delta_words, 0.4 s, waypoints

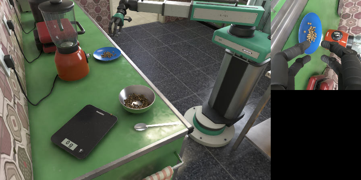R -144 498 1158, -27 50 -82, -15 -86 -48, 22, tips 19 -19 147, 18 19 147, -18 19 146, -18 -20 147. Camera 598, 0 65 76, 100 0 0

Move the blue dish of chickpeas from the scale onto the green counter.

R up 27 tipaway 2 tipright 1 open 1t500500500i500500500m500500500r500501500
